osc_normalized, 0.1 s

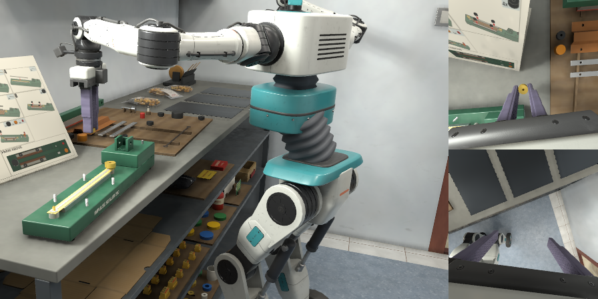R 360 -399 198, 0 0 -100, -13 -99 0, 128. L 361 517 91, 0 0 -100, 52 -85 0, 24. Base. Camera -667 1231 428, 59 -75 -30, -77 -63 5

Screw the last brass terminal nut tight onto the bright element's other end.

[0.000, 0.000, 0.000, 0.000, 0.000, 0.000, -1.00, -0.015, 0.013, 0.006, 0.007, -0.012, 0.055, 0.99, 0.000, 0.000, 0.000]
